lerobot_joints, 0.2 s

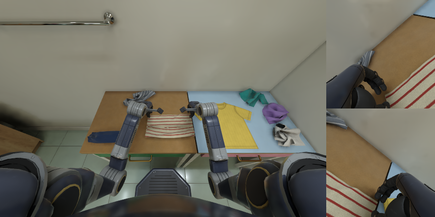R joints 26 11 -32 103 2 -75 8, 494 -178 844, 0 2 -100, 100 0 0, 22, tips 15 28 124, 24 65 125, 6 66 125, -10 40 66, -22 39 60. L joints -8 12 -11 100 -6 -76 14, 492 90 844, 0 -2 -100, -100 9 0, 21, tips 15 -29 124, 24 -64 125, 7 -65 125, -10 -40 66, -21 -39 60. Torso joints 597. Base. Head 0 54. Camera 106 0 1448, 58 0 -82, 0 -100 0
{"right_j1.pos": 26.1, "right_j2.pos": 10.7, "right_j3.pos": -32.2, "right_j4.pos": 103.1, "right_j5.pos": 2.2, "right_j6.pos": -75.0, "right_j7.pos": 7.8, "right_grip.pos": 23, "right_thumb_x.pos": 15.1, "right_thumb_y.pos": 28.2, "right_thumb_z.pos": 124.3, "right_index_x.pos": 23.9, "right_index_y.pos": 65.3, "right_index_z.pos": 125.3, "right_middle_x.pos": 6.4, "right_middle_y.pos": 65.6, "right_middle_z.pos": 125.5, "right_ring_x.pos": -10.0, "right_ring_y.pos": 40.3, "right_ring_z.pos": 66.3, "right_little_x.pos": -21.6, "right_little_y.pos": 39.4, "right_little_z.pos": 59.7, "left_j1.pos": -7.5, "left_j2.pos": 12.1, "left_j3.pos": -11.1, "left_j4.pos": 100.3, "left_j5.pos": -5.7, "left_j6.pos": -76.0, "left_j7.pos": 14.1, "left_grip.pos": 22, "left_thumb_x.pos": 15.2, "left_thumb_y.pos": -28.9, "left_thumb_z.pos": 124.2, "left_index_x.pos": 23.9, "left_index_y.pos": -64.5, "left_index_z.pos": 125.1, "left_middle_x.pos": 6.6, "left_middle_y.pos": -64.8, "left_middle_z.pos": 125.4, "left_ring_x.pos": -10.2, "left_ring_y.pos": -40.4, "left_ring_z.pos": 65.9, "left_little_x.pos": -21.1, "left_little_y.pos": -38.7, "left_little_z.pos": 59.9, "t1.pos": 596.9, "forward.pos": 0.0, "left.pos": 0.0, "turn_left.pos": 0.0, "pan.pos": 0.1, "tilt.pos": 54.5}

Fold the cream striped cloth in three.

{"right_j1.pos": 26.0, "right_j2.pos": 10.8, "right_j3.pos": -32.3, "right_j4.pos": 101.7, "right_j5.pos": 2.0, "right_j6.pos": -73.8, "right_j7.pos": 7.3, "right_grip.pos": 18, "right_thumb_x.pos": 15.1, "right_thumb_y.pos": 33.1, "right_thumb_z.pos": 123.3, "right_index_x.pos": 22.9, "right_index_y.pos": 63.3, "right_index_z.pos": 125.3, "right_middle_x.pos": 6.4, "right_middle_y.pos": 62.6, "right_middle_z.pos": 124.5, "right_ring_x.pos": -10.0, "right_ring_y.pos": 40.3, "right_ring_z.pos": 65.3, "right_little_x.pos": -20.6, "right_little_y.pos": 39.3, "right_little_z.pos": 58.6, "left_j1.pos": -7.6, "left_j2.pos": 11.7, "left_j3.pos": -11.2, "left_j4.pos": 99.2, "left_j5.pos": -6.2, "left_j6.pos": -74.6, "left_j7.pos": 14.9, "left_grip.pos": 18, "left_thumb_x.pos": 15.2, "left_thumb_y.pos": -32.9, "left_thumb_z.pos": 123.2, "left_index_x.pos": 23.8, "left_index_y.pos": -63.5, "left_index_z.pos": 125.1, "left_middle_x.pos": 6.6, "left_middle_y.pos": -61.8, "left_middle_z.pos": 124.4, "left_ring_x.pos": -10.3, "left_ring_y.pos": -39.9, "left_ring_z.pos": 66.1, "left_little_x.pos": -21.1, "left_little_y.pos": -38.7, "left_little_z.pos": 58.9, "t1.pos": 596.8, "forward.pos": 0.0, "left.pos": 0.1, "turn_left.pos": 0.0, "pan.pos": 0.0, "tilt.pos": 54.5}
